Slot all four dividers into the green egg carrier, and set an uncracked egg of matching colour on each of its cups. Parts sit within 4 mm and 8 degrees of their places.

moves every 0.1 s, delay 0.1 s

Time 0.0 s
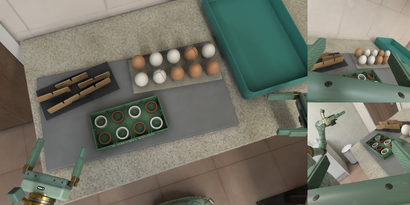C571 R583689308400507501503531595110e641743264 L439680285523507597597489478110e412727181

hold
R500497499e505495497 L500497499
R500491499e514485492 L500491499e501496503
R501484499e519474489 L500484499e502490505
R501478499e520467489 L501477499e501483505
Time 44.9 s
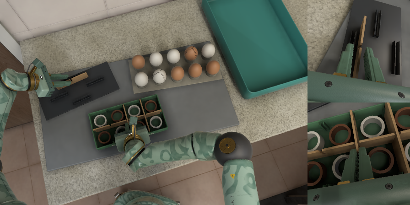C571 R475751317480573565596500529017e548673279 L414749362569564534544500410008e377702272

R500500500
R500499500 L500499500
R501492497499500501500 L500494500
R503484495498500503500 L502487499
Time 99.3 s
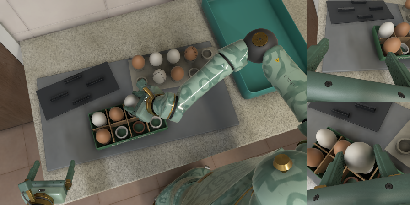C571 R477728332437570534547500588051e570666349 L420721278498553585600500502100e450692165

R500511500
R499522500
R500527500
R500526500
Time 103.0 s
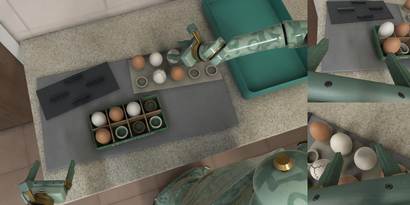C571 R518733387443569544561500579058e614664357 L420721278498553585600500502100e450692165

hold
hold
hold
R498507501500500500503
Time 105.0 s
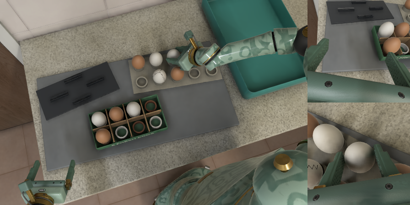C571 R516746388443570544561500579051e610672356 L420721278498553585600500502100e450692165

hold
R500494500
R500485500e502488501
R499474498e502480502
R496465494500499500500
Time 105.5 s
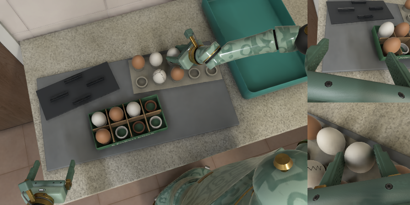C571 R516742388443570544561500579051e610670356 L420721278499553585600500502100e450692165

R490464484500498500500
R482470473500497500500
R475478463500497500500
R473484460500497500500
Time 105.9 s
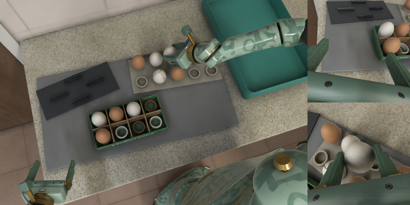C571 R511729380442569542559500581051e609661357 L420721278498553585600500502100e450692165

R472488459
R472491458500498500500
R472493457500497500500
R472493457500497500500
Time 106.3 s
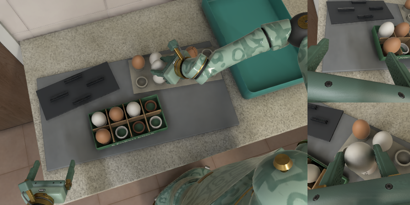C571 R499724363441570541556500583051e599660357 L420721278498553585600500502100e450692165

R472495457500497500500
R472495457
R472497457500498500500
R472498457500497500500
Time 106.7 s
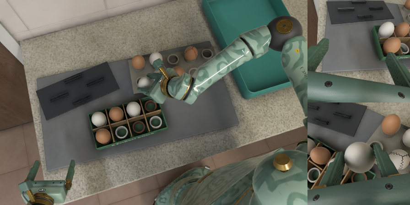C571 R488722345440570539553499584051e584660354 L420721278498553585600500502100e450692165

R472499457500497501500
R472500458500497501500
R472502457
R472504457500498500500
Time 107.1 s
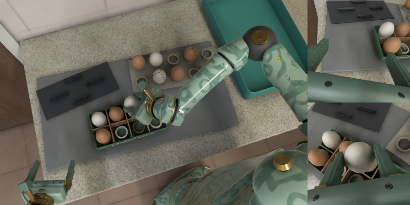C571 R476723327438569536550500587051e568662348 L420721278498553585600500502100e450692165

R475507461500497500500
R480512469500497500500
R488511481
R496506491
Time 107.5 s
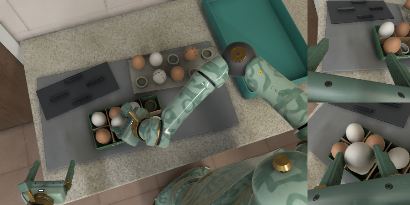C571 R466727312437570534547499588051e554665338 L420721278498553585600500502100e450692165

R500500498
hold
hold
R500510500
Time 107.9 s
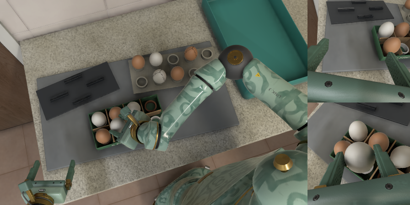C571 R466727311437570534547500588051e553667337 L420721278498553585600500502100e450692165

R500521500
R501528499
R501527499
R501526499
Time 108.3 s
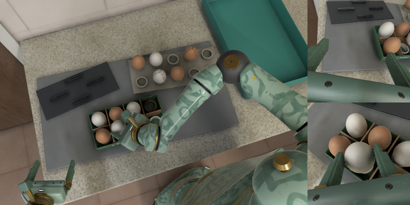C571 R465736311437570534547500588051e552672336 L420721278498553585600500502100e450692165

R501525500
R501519500
R501511500
R501505499
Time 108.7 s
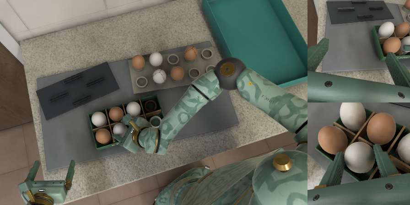C571 R465745311437570534547500588051e552678334 L420721278498553585600500502100e450692165

hold
hold
hold
hold
R500500499499499500507
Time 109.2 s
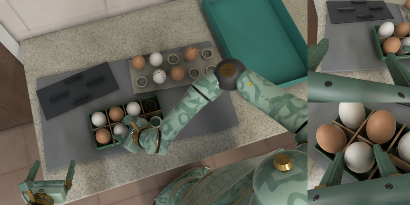C571 R466746311437569534547499588051e552679334 L420721278498553585600500502100e450692165

hold
R500499501500500500500
R500492501
R501484501e499486503
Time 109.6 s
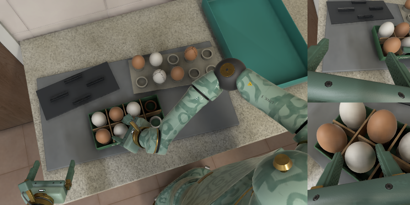C571 R465745311437570534547500588058e552678334 L420721278499553585600500502100e450692165

R504475504
R509471508500501500500
R520476520500502500500
R531484532500503500500
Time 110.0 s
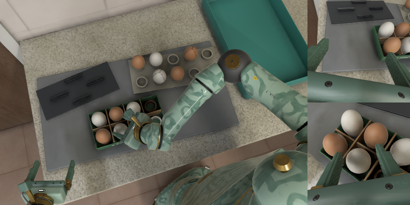C571 R468736313437569534547500588058e554672337 L420721278499553585600500502100e450692165

R539491539500503500500
R540494540500503500500
R540495540500504500500
R540497540500504500500
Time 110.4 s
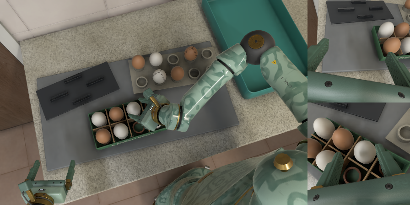C571 R483732329438569537551500586058e568667348 L420721278499553585600500502100e450692165

R540498540500503499500
R540498540500503499500
R540499540500503500500
R539500539500504500500
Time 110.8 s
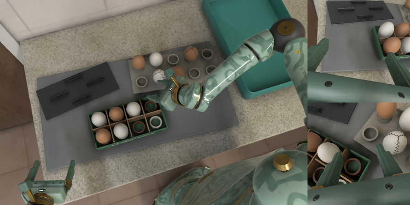C571 R500731346440570540555500583058e588664355 L420721278499553585600500502100e450692165

R539501539500504500500
R539502539500503500500
R534504533500503500500
R527507526500503500500
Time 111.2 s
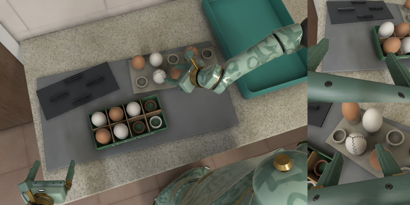C571 R516731363442569542559500581058e608662357 L420721278499553585600500502100e450692165

R515506515
hold
R501500501
hold
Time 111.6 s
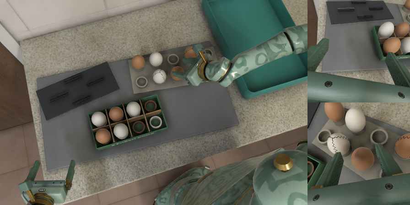C571 R521733368443569543561500580058e616663356 L420721278498553585600500502100e450692165

R500500500500501500503
R498506501
R496513503
R495518503
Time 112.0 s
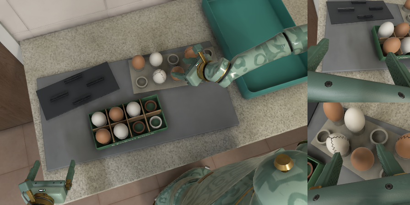C571 R520735368443569544561500579061e615663357 L420721278498553585600500502100e450692165

R496520502
R498520501
R500520500
R501514499
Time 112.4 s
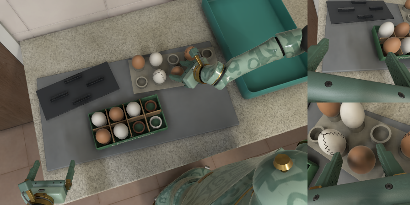C571 R519744370443570544561500579061e612668357 L420721278498553585600500502100e450692165

Re496500500
hold
R500499500
R501500500500500499497
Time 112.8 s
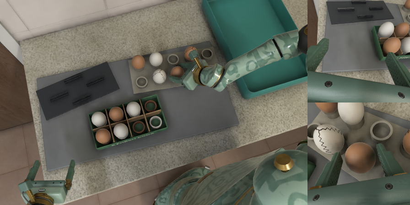C571 R519746369443569544561500579061e611670356 L420721278498553585600500502100e450692165

R501500500500500500496
R500499500500500500497
hold
R500499500500500500497
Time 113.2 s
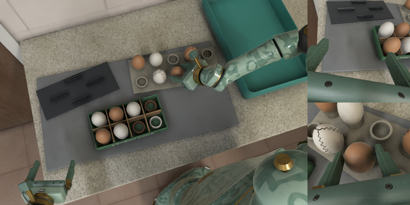C571 R519746370443570544561500579055e611670356 L420721278498553585600500502100e450692165

hold
R500500499500500500497
R500492499
R500482499
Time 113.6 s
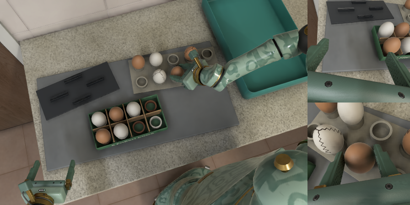C571 R519745369443570544561500579051e611669356 L420721278498553585600500502100e450692165

R497472496500499500500
R492467490500497500500
R482470480500496500500
R473478470500495500500
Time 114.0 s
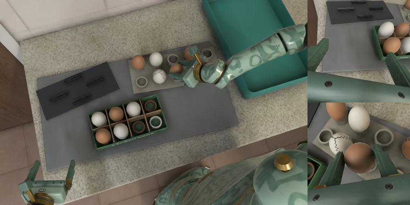C571 R517734367442570543559500581051e611663357 L420721278498553585600500502100e450692165

R468485463500495500500
R468488462500495500500
R468490462500495500500
R469492462500495500500
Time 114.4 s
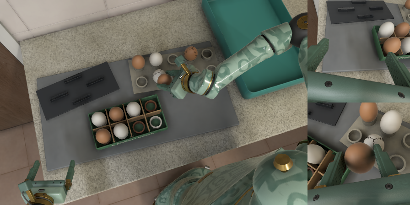C571 R504729352440570538553500585051e600660357 L420721278498553585600500502100e450692165

R471496465500495501500
R477500471500495501500
R486501482
R495500493
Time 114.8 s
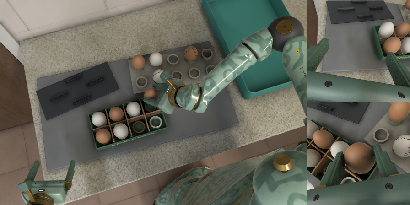C571 R493728338437570534547500588051e586661355 L420721278498553585600500502100e450692165

hold
hold
R500510500
R499521500
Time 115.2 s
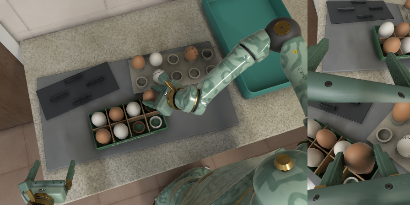C571 R493728337437569534547500588051e584661354 L420721278498553585600500502100e450692165

R500527500
R500527500
R501526499
R501525499
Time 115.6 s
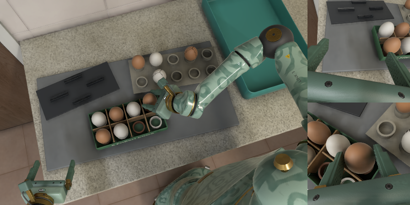C571 R492739338437570534547500588051e582669353 L420721278498553585600500502100e450692165

R501518499
R500512500
R500505500
hold
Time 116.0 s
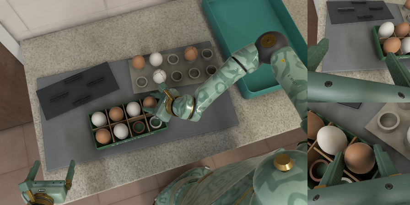C571 R492746338437569534547500588051e582674352 L420721278498553585600500502100e450692165

hold
hold
R500500500500500500507
hold
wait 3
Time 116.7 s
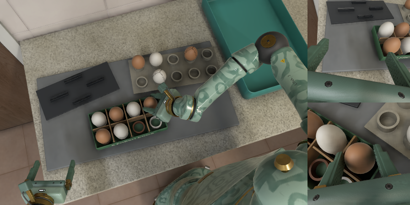C571 R492746338437570534547500588051e582675352 L420721278498553585600500502100e450692165

hold
R500495500
R500487500
R499477503
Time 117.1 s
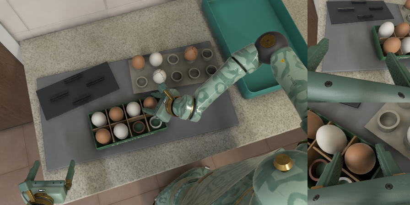C571 R492746338437570534547500588058e582674352 L420721278498553585600500502100e450692165

R498470508500501500500
R496471518500502500500
R493480530500504499500
R491489538500504499500
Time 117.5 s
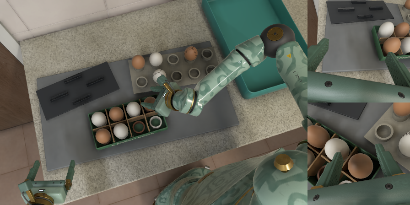C571 R491735341437569535548500587058e583667354 L420721278499553585600500502100e450692165

R491493540500504500500
R491495542500504500500e499491500
R491496542501505500500e496494499
R491498541501504500500e493495498
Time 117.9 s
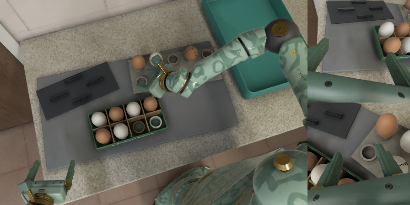C571 R487731358440570538554500584058e583662354 L420721278498553585600500502100e450692165

R491500541500504500500
R492502538500504500500
R493506533500505500500
R495508523
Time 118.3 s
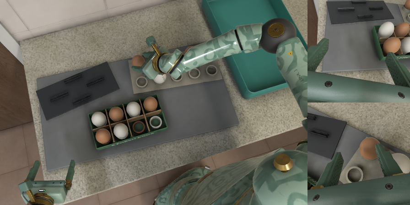C571 R483731374442570542559500581058e580661353 L420721278498553585600500502100e450692165

R498504511501502501500
hold
hold
hold
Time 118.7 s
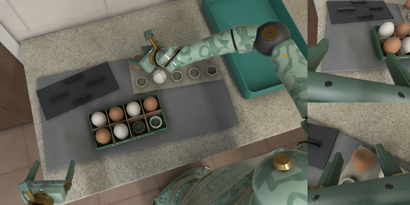C571 R482733381443569544561500579058e578663352 L420721278498553585600500502100e450692165

hold
hold
R500501499
hold
hold
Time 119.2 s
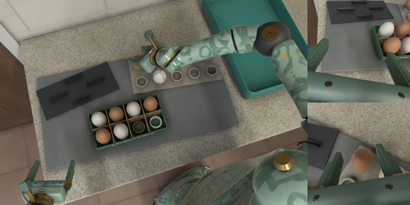C571 R482733380443569544561500579058e578663352 L420721278499553585600500502100e450692165

hold
R499507502500500500503
R497515504
R497520504
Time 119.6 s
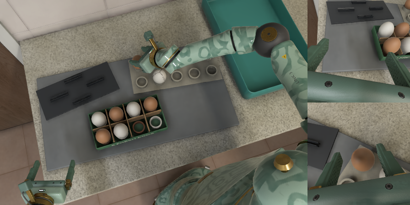C571 R481737381443569544561500579061e576666351 L420721278498553585600500502100e450692165

R498520502
R499520500
R500518500
R501511500500500500500
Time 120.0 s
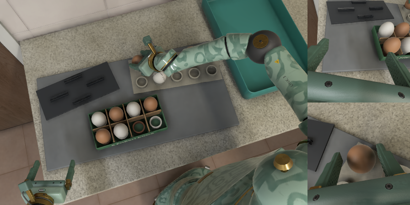C571 R480744382443569544561500579061e574670350 L420721278498553585600500502100e450692165

hold
hold
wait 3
R501499501
hold
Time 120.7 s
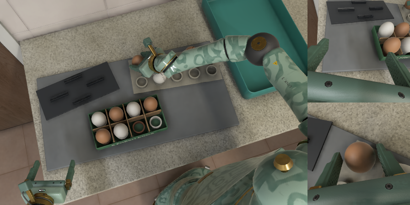C571 R480746382443569544561500579061e574672350 L420721278498553585600500502100e450692165

hold
hold
R500499500500500500497
hold
R500499499500500500497
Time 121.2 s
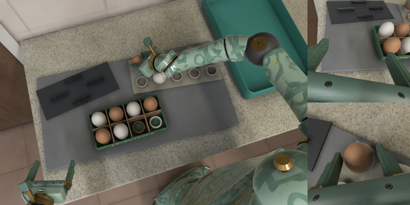C571 R481746382443569544561500579058e574672350 L420721278498553585600500502100e450692165

hold
R500500500500500500497
R500500500
R501500500500500500497
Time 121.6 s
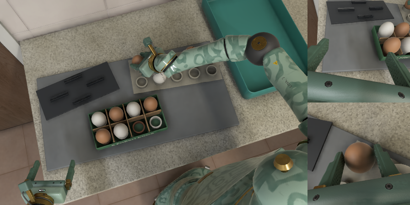C571 R480746382443569544561500579052e574672350 L420721278498553585600500502100e450692165

hold
R501494500
R501485500
R500474496500499500500
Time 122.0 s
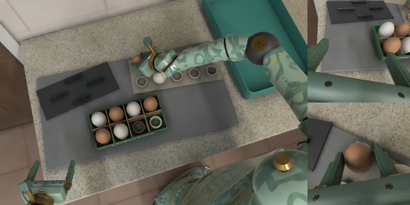C571 R480744382443570544561500579051e574672350 L420721278499553585600500502100e450692165

R500467490500498500500
R500467478500497500500
R501475462500497500500
R501484451500497500500
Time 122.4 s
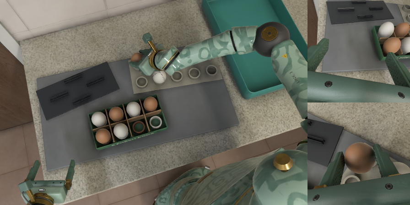C571 R481732376442569543559500581051e577663352 L420721278499553585600500502100e450692165

R500488446500496500500
R500490446500496500500
R500492446500496500500
R499493445499496500500
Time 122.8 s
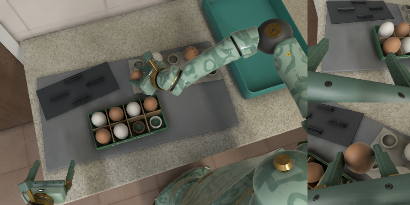C571 R481728354440569540555500584051e577660352 L420721278499553585600500502100e450692165

R500494445499497500500
R500495445500497500500
R500497446500497500500e477497489
R500500450500496500500
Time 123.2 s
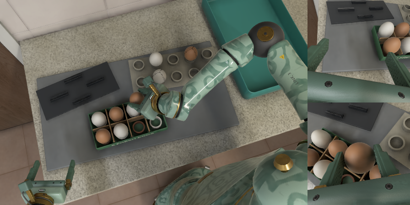C571 R481726331438570537551500586051e571659349 L420721278498553585600500502100e450692165

R501504460500496500500
R501504474
R501502488
R500500496500499500500
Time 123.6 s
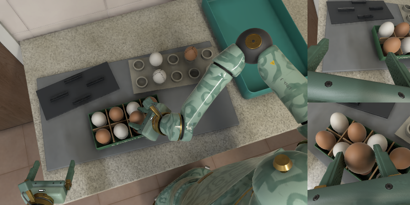C571 R481727317437570534547500588051e564660345 L420721278499553585600500502100e450692165

hold
R501500500
R501506500
R500516500
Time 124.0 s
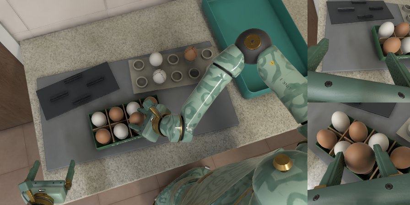C571 R481727316437570534547500588051e563660345 L420721278499553585600500502100e450692165

R499524499
R500527499
R501528499
R501528499
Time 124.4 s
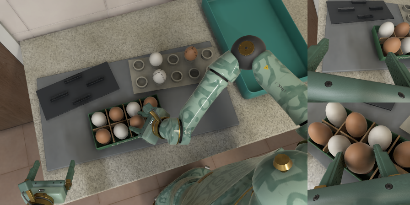C571 R481737316437570534547500588051e562667344 L420721278498553585600500502100e450692165

R501523499
R501515499
R501507500
R501503500
